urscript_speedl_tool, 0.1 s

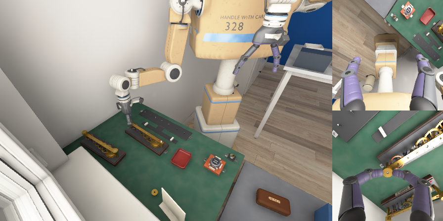R -201 559 578, 1 100 1, 26 0 -97, 18, tips 0 -17 130, 0 17 130. L 326 258 535, 0 100 0, -100 0 -5, 126, tips 0 75 146, 0 -74 147. Base. Camera 1448, -2 64 77, 100 2 0

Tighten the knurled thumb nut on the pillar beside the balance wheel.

speedl(in_tool([-0.002, -0.005, 0.002, 0.04, 0.00, 1.99]), a=5) # right
rq_move(249) # right
set_thumb([0.000, 0.000, 0.000]) # right
set_index([0.000, 0.000, 0.000]) # right
speedl(in_tool([0.000, 0.000, 0.000, 0.00, 0.00, 0.00]), a=5) # left
rq_move(0) # left
set_thumb([0.000, 0.000, 0.000]) # left
set_index([0.000, 0.000, 0.000]) # left
set_base([0.000, 0.000, 0.00])
